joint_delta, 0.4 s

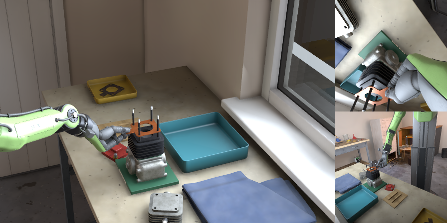R joints -31 33 108 -27 -131, 396 -366 165, 97 -23 -4, 0 17 -99, 0, tips 15 41 124, 17 50 125, 7 45 63, -10 44 55. Torso joints 856. Base. Camera -523 -1339 1039, 64 57 -52, 67 -75 1

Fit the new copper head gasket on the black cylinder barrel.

R513474458531472500t507531483i507467480m500500500r500500500 B500500500
